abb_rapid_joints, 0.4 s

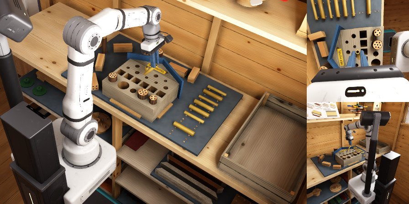R joints 1 2 108 -12 70 92, 473 -53 1101, 0 -20 -98, -100 -2 0, 13. Torso joints 441. Base. Camera -523 -658 2049, 60 36 -71, 58 -81 9
MoveAbsJ [1.0,1.9,107.9,-12.4,70.3,92.2], vmax, fine, tool0;
g_MoveTo 13.3;
Set_torso [440.9];
Set_base [0.0,0.0,0.0];

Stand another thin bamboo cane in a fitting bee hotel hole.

MoveAbsJ [-18.0,6.5,104.9,-27.6,79.1,114.7], vmax, fine, tool0;
g_MoveTo 0.3;
Set_base [-0.2,0.0,0.0];
